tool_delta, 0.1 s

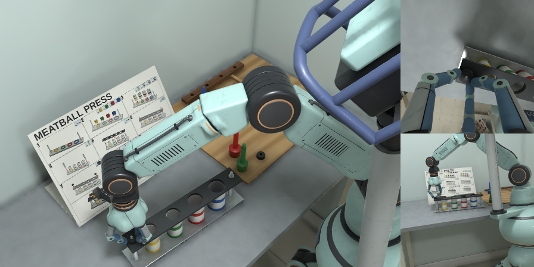R -174 1012 607, 0 100 -1, 90 0 44, 21, tips 0 -21 146, 1 17 140, -11 14 144. Base. Camera 1128, 0 73 69, 100 0 0

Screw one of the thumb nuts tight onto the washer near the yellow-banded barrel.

R500499500500500500506t500497500i515497505m496503501 B500500500
